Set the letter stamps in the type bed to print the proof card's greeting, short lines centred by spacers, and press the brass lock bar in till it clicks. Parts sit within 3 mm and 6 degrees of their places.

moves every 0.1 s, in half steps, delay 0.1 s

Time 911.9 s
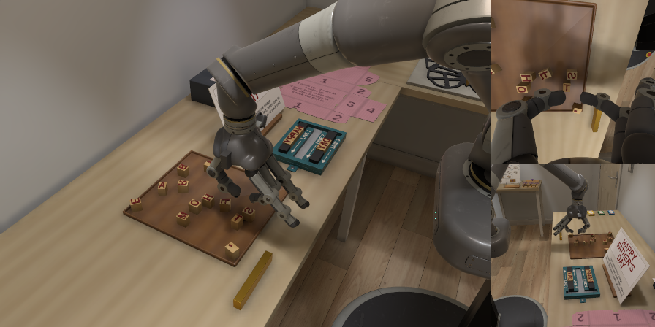C539 R500652412506600497587494451023t500475658i530618663m500522660r470623659e558535354

Ri500505496
R500502500i500503497
R503510505e498498508
R505522510
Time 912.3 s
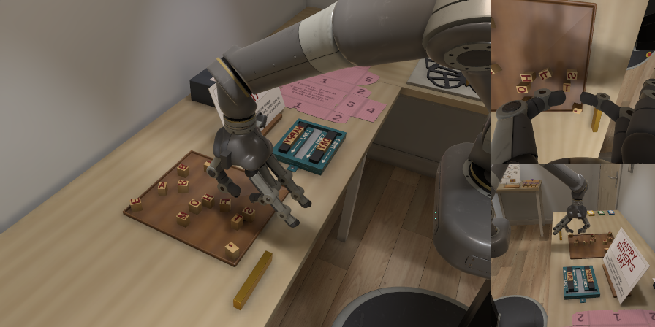C539 R500653412506600497587494451023t500475658i530623659m500522660r470623659e558535354

R508534515499502502500
R510544516
R509546511
R504540508
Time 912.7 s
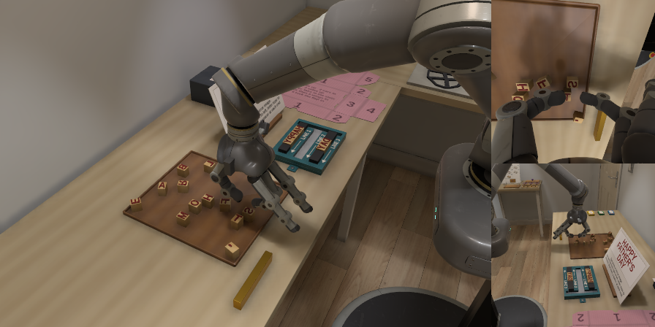C539 R501660415505600497587494451023t500475658i530624657m500522660r470623659e554537356

R501526504
R501512503t500504500m500496500r500502498
Rt500505500m500495500
R501502498m500495500
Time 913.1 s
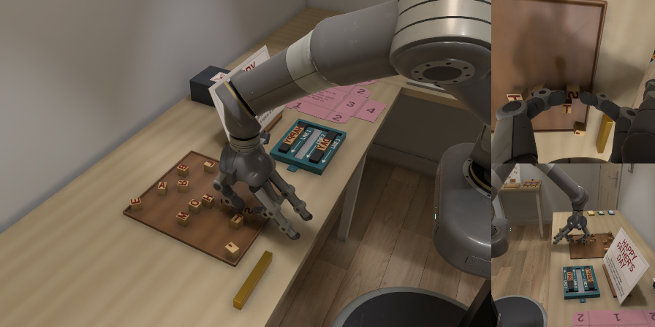C539 R502666416505600497587495451022t500476658i530624657m500521660r470622659e551540357

Rt500504500m500495500
Rt500499500m500498499
Rt500501499i500494505m500496497r500499500
Ri500493506r500496503
